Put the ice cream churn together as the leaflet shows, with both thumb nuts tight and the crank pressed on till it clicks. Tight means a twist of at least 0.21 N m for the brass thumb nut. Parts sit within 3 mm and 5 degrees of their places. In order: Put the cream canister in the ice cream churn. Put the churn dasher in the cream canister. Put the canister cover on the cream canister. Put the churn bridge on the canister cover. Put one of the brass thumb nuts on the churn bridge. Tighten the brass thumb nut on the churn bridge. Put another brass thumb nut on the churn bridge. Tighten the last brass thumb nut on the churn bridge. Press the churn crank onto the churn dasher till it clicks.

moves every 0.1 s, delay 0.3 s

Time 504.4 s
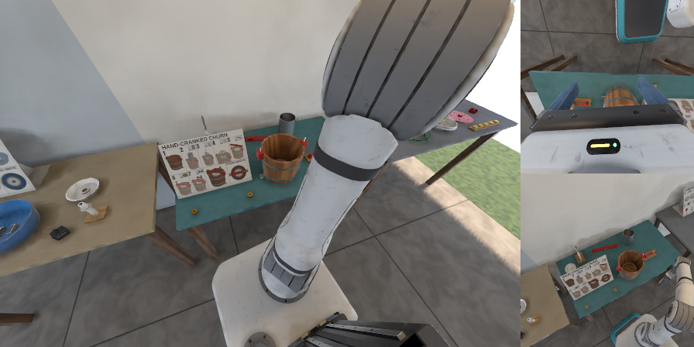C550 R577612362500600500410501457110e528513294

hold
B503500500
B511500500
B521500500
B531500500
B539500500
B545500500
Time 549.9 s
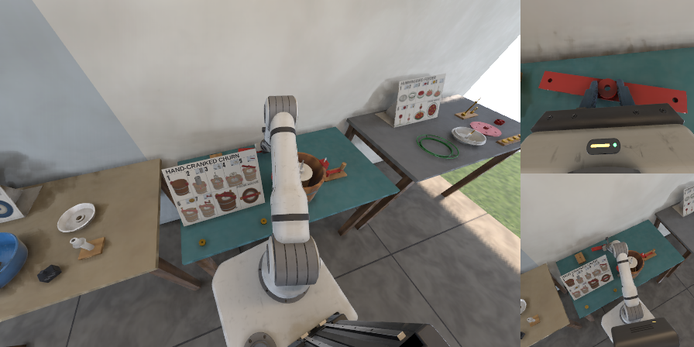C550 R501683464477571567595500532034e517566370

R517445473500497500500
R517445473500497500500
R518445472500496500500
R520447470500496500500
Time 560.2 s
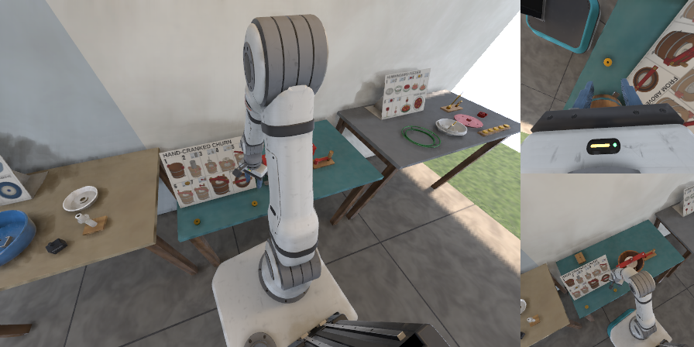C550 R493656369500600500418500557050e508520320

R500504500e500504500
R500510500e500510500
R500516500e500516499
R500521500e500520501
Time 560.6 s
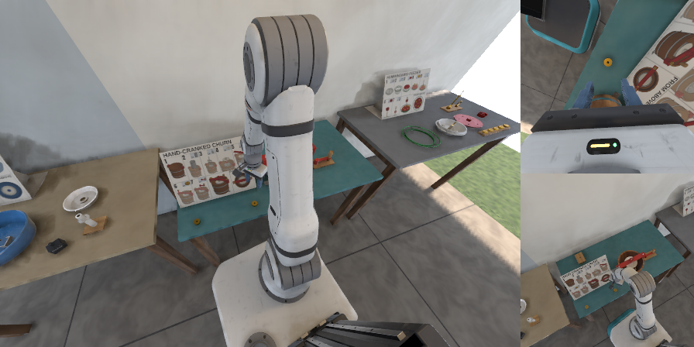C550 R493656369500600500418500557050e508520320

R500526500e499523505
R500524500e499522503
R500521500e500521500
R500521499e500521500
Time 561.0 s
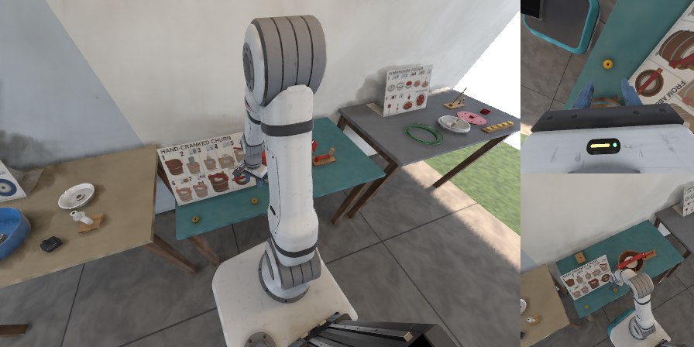C550 R493658369500600500418500557050e507521321

R500522500e500521501
R500520500e500520499
R500520500e500520499
R500520500e500520499
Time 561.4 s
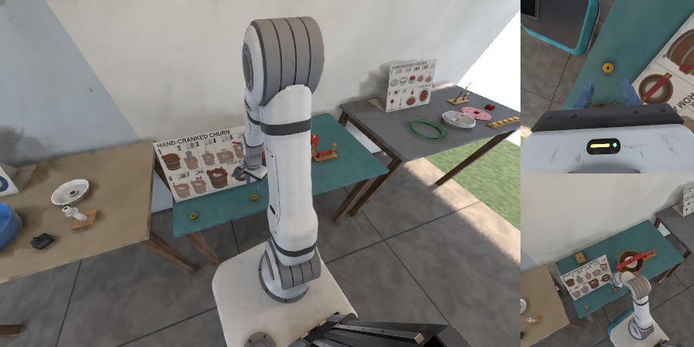C550 R493658369500600500418500557050e507521322

R500521500e500521500
R500520500e500520499
R500519500e500520499
R500519500e501520499
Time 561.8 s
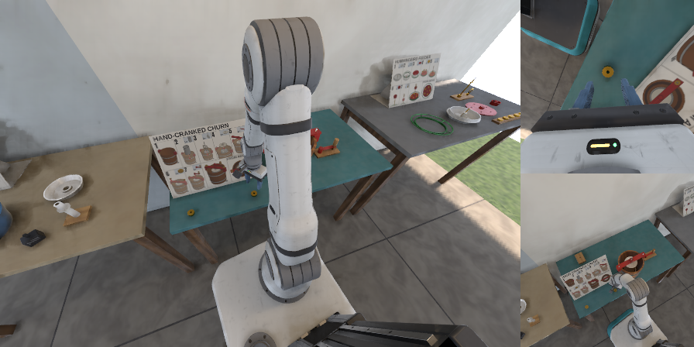C550 R493658369500600500418500557050e507521322

R500517500e501519496
R501511500e502515494
R500504500
R500501500
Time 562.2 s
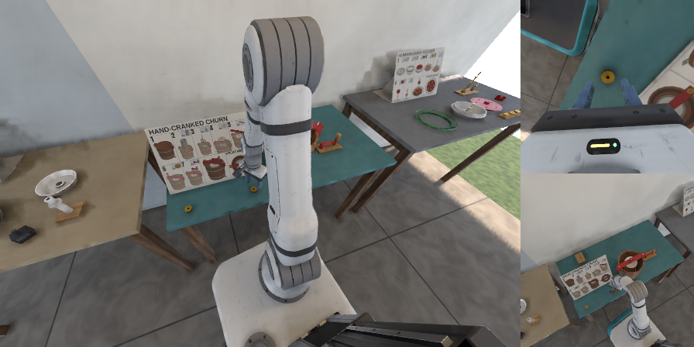C550 R493657369500600500418500557050e507521321

hold
hold
hold
R500505500
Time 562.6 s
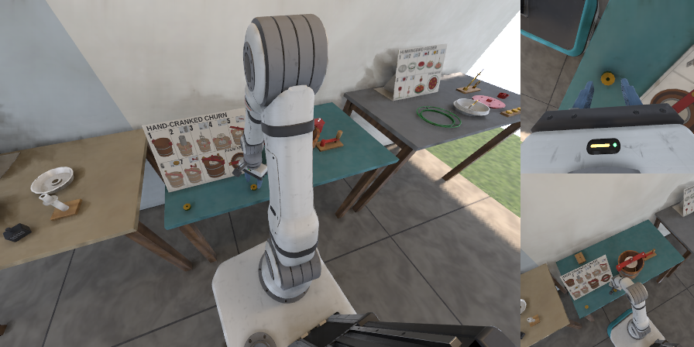C550 R493656369500600500418500557050e508520320

R499510501
R499516501
R500519500
R500516500
R500511500
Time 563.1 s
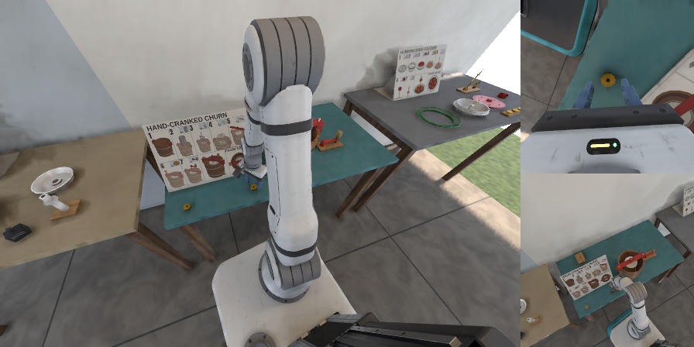C550 R493659369500600500418500557050e507522324

hold
R500502500
hold
R500500500500500500460
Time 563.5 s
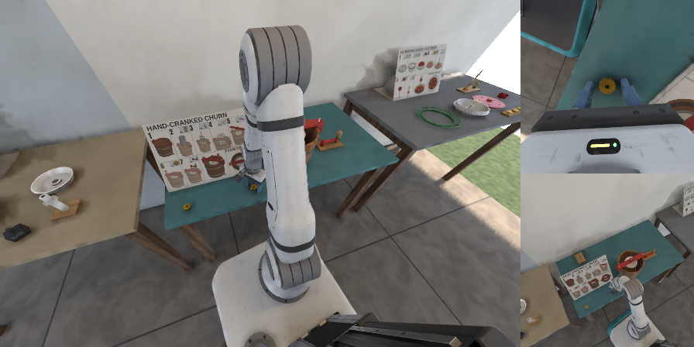C550 R493665369500600500418500557050e505525328

R500500500500500500460
R500500500500500500460
R500500500500500500460
R500500500500500500462
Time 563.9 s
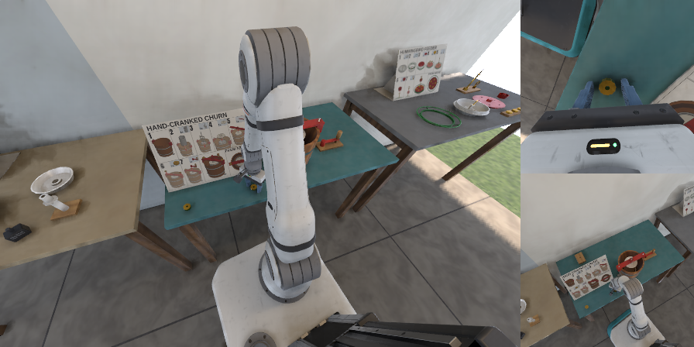C550 R493666369500600500418500557050e505525328

hold
hold
hold
hold
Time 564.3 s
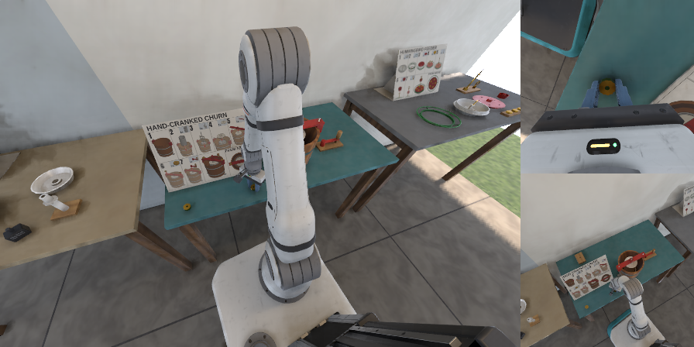C550 R493666369500600500418500557029e505525328

hold
R500493500
R500485500500499500500
R501475500500490500500
R501469500500480500500
R500465501500471500500
R500465501500465500500
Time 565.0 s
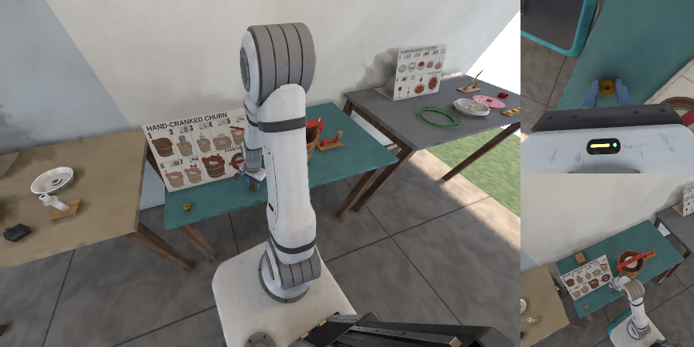C550 R493660369500600500414500552029e507522323

R501467502500463500500
R501468503500463500500
R501470503499463500500
R501472503499463499500
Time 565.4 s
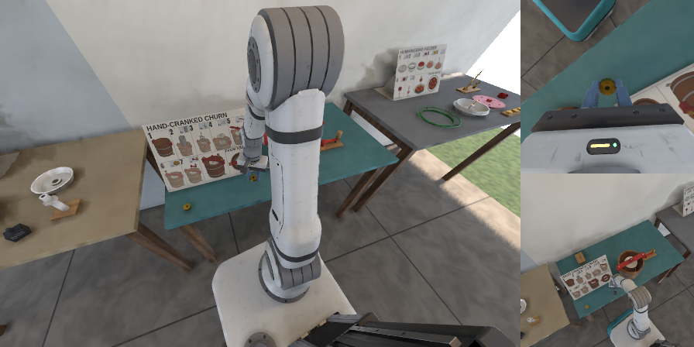C550 R493645370500600500400500506029e511517311

R502473505500463500500
R502473505500463500500
R503474505500463500500
R502475507500462500500
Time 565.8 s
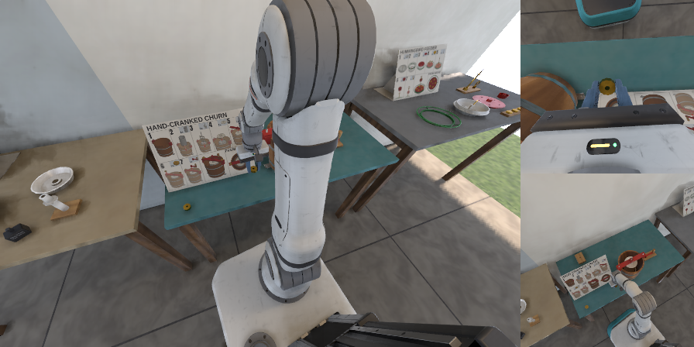C550 R494632372500600500412500452029e513514303

R503476508499462500500
R504476509499463500500
R504477509500463500500
R505477511500463500500
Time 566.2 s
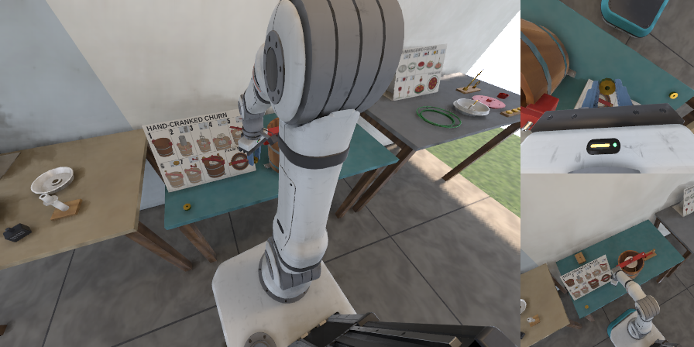C550 R495621374500600500451500413029e515513298

R506478513500463500500
R506479515500463500500
R507480517500463500500
R508482519500463500500
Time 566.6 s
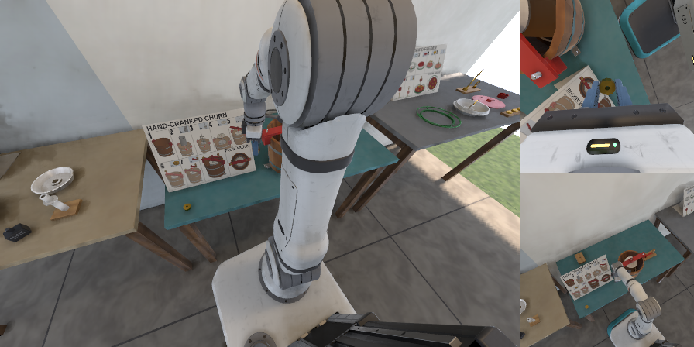C550 R497611379501600500505500400029e515513297

R510483522500464500500
R510484523500464500500
R511485525500465500500
R512488526500467500500
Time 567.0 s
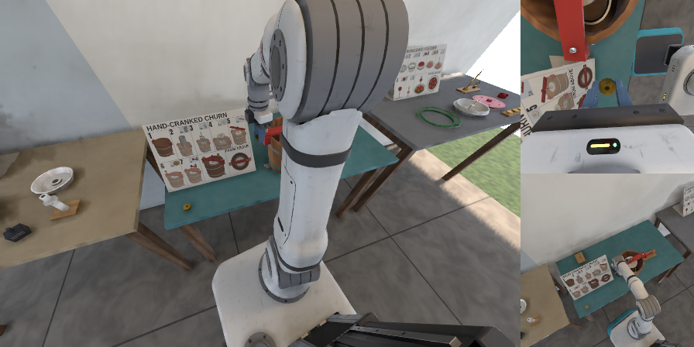C550 R500603387501600500556500417029e516514301

R510496524500471500500
R508505519500477500500
R505511511500486500500
R502512504501493500500
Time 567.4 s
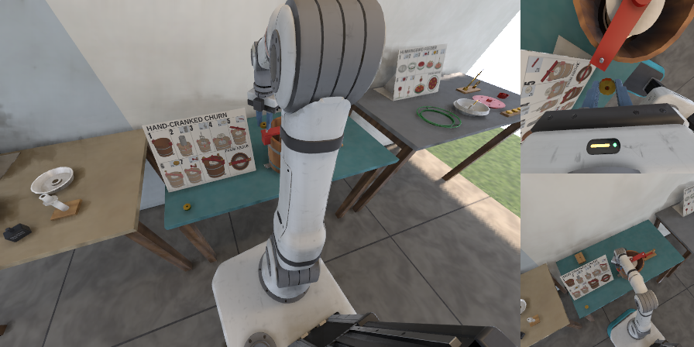C550 R505599398501600500588499453029e516516309

R500508500
R500502499
hold
hold
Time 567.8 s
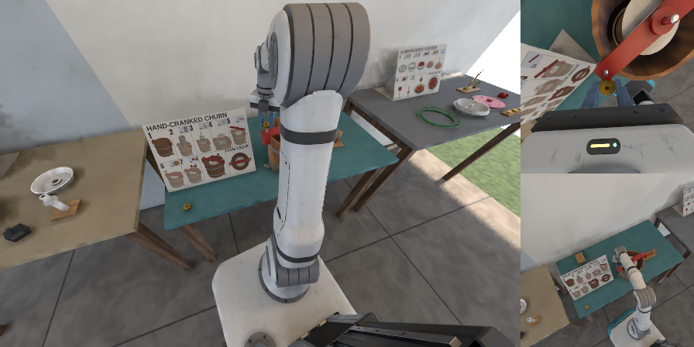C550 R506603401501600501594499466029e516517312

hold
R500500500
R500501502
R501502504499500501500
R501503504
R501503504
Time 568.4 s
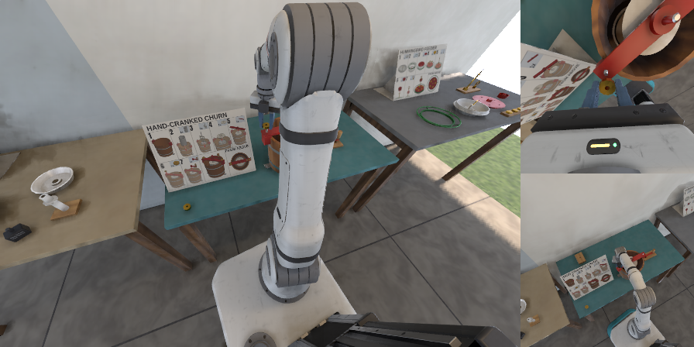C550 R506603401501600501594499466029e516517312

R501503504
R501503505
R501504504
R501504502
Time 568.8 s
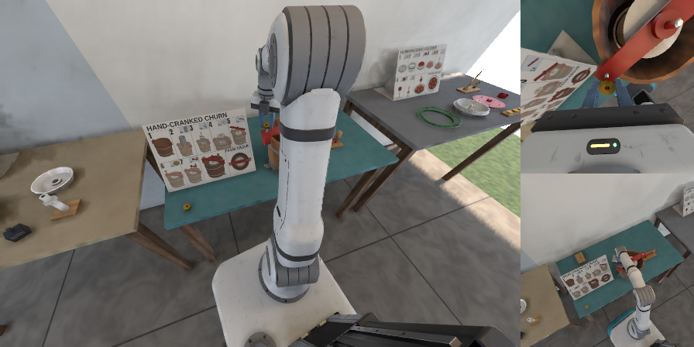C550 R507605403500600500594500466029e516518315

R501505501
R500505500
R500506500
R500505500
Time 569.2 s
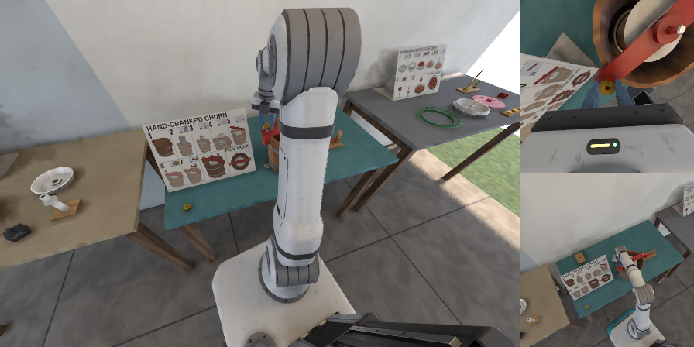C550 R507607404500600500594500466029e516518317

R500505500
R500505500
R500505500
R500505500
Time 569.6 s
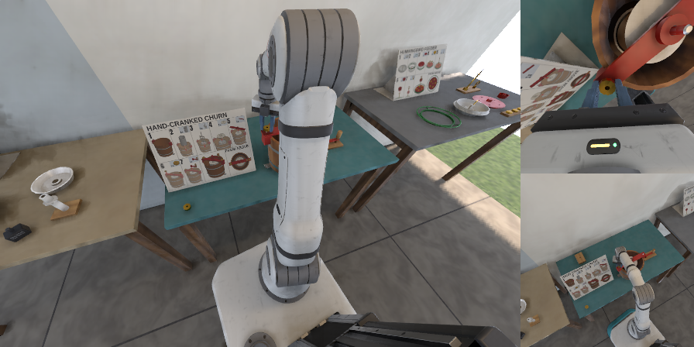C550 R507609404500600500594500466029e516519317

R500506500
R500500501
hold
hold
hold
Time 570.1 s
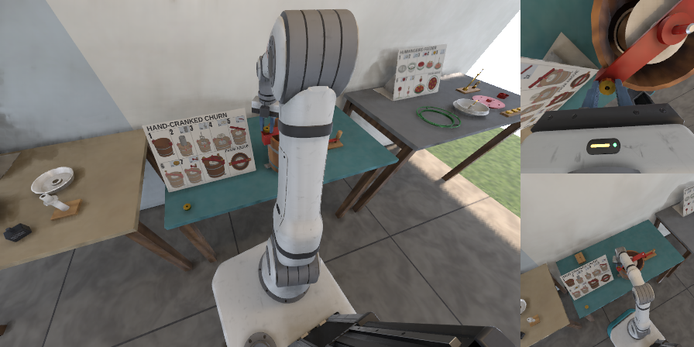C550 R507610404500600500594500466029e516519318

hold
R500500501500524500500
R500500501500548500500
R500501501500557499500
R500501501500558499500
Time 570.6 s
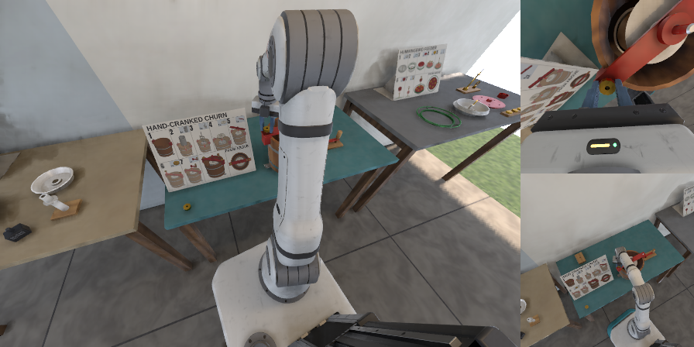C550 R507610404500600500593500462029e516519318

R500501501500559499500
R500501501500559499500
R500501501500558499500
R500501501500558499500
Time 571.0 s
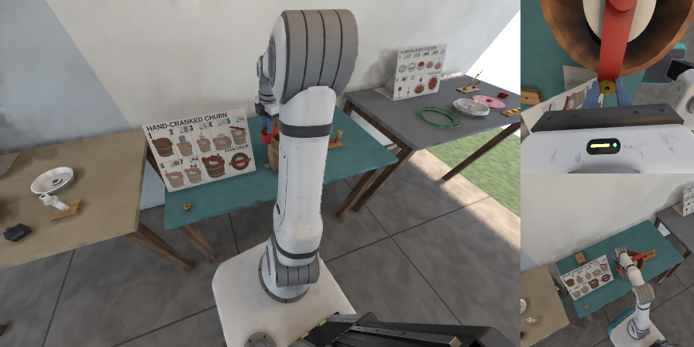C550 R507610404500600500534500406029e516519318

R500501501500559500500
R500501501500559500500
R500501501500558499500
R500501501500558499500
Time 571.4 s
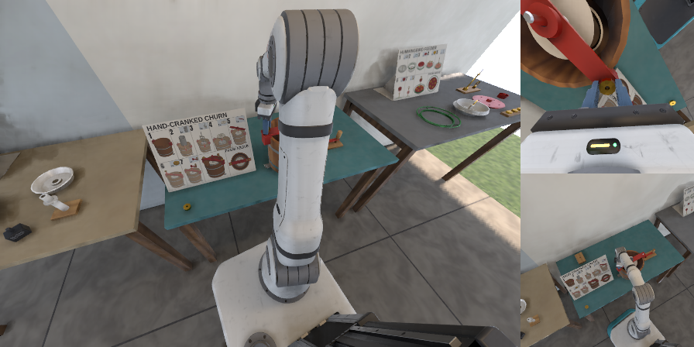C550 R507610404500600500451500413029e516519318

R500501501500559500500
R500501501500559500500
R500501501500558499500
R500501501500558499500
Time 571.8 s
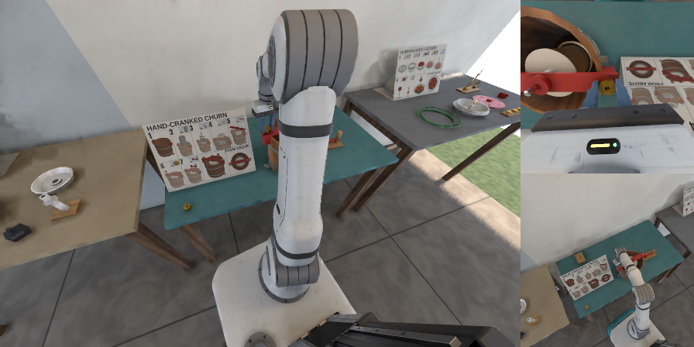C550 R507610404500600500402500480029e516519318

R500501501500559499500
R500501501500559499500
R500501501500558499500
R501501501500558499500
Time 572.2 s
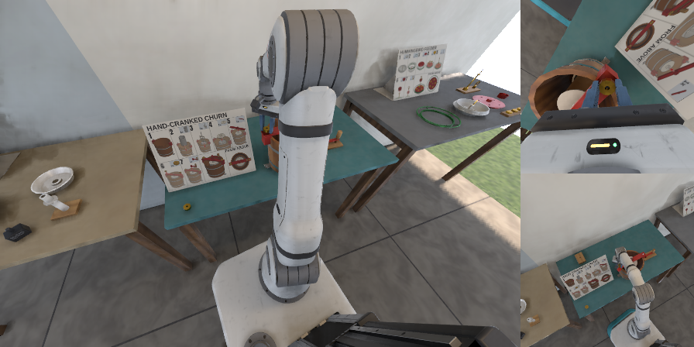C550 R507610404500600500421500561029e516519318

R501501501500559499500
R501501501500559499500
R501501501500558499500
R501501501500558499500
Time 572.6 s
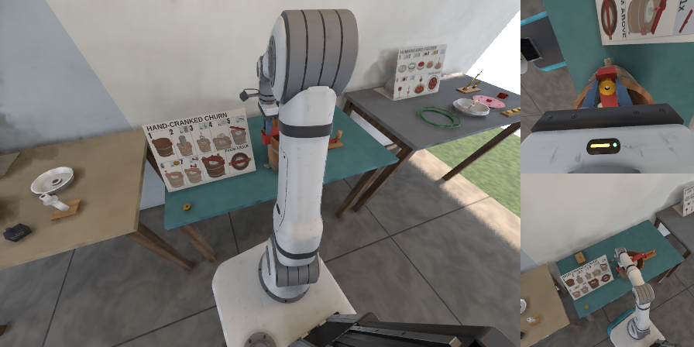C550 R507610404500600500495500600029e516519318

R501501501500559499500
R500501501500555499510
R500501501500535500500
R500501501500513500500
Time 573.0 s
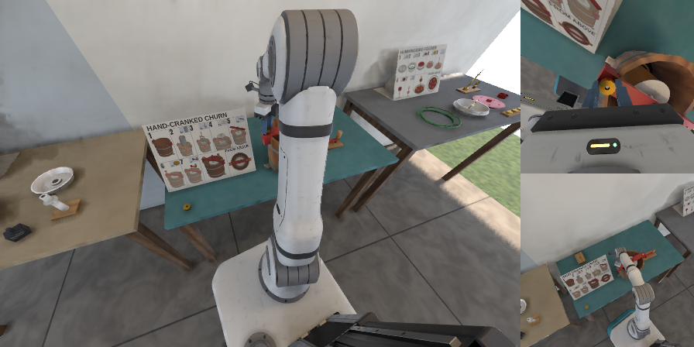C550 R507610404500600500573500569029e516519318

hold
R500499499
hold
hold
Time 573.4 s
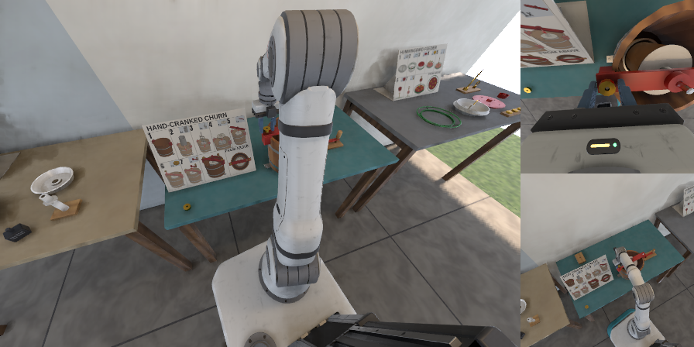C550 R507610404500600500594500533039e516519318

hold
R500500499500476500500
R500500499500451500500
R500500499500441500500
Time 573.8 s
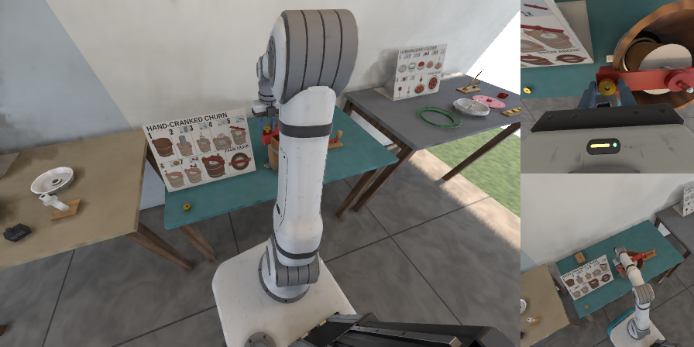C550 R507610404500600500594500533039e516519318

R500500500500441501500
R500500500500441501500
R500500500500440500500
R500500500500440500500
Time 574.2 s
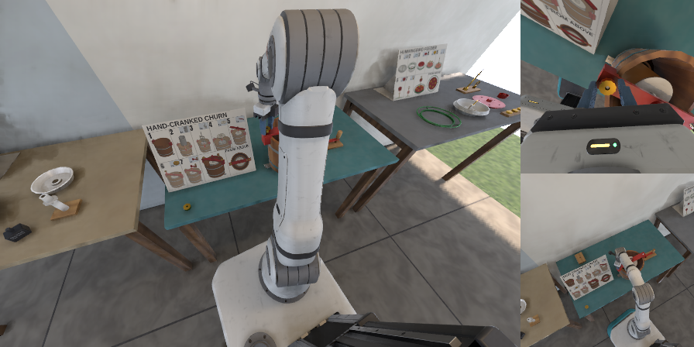C550 R507610404500600500542500591039e516519317

R500499500500441500500
R500500500500441500500
R500500499500440500500
R500500500499440501500
